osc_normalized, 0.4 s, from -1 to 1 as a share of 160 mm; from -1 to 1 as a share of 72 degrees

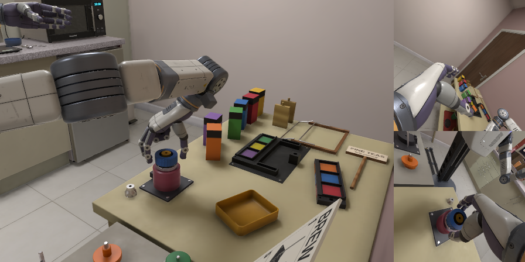R 547 -402 90, 0 -1 -100, -70 71 -1, 67, tips 15 5 124, 24 88 125, 6 88 126, -10 40 62, -22 39 56. L 587 49 385, 28 -94 -17, -96 -27 -6, 96, tips 15 12 123, 21 -106 124, 4 -106 125, -13 -107 122, -28 -104 102. Camera 30 -847 471, 75 51 -42, 57 -82 2

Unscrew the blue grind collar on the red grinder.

[0.002, 0.001, 0.000, 0.003, -0.003, -0.637, -0.21, -0.001, 0.035, 0.000, 0.000, -0.035, 0.000, 0.000, -0.030, 0.000, 0.001, -0.003, 0.017, 0.000, 0.001, 0.009, 0.000, 0.000, 0.000, 0.000, 0.000, 0.000, -1.00, 0.000, 0.000, 0.000, 0.000, 0.000, 0.000, 0.000, 0.000, 0.000, 0.000, 0.000, 0.000, 0.000, 0.000, 0.000]
